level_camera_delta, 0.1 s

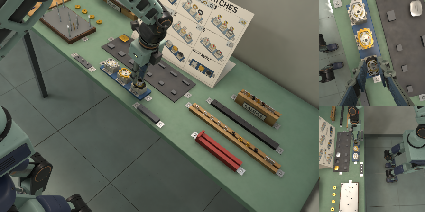R 4 718 700, -13 98 18, 67 -4 74, 25. Base. Camera 1616, 8 78 62, 99 -11 0

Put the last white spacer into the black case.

R501509499500499500496 B500500500
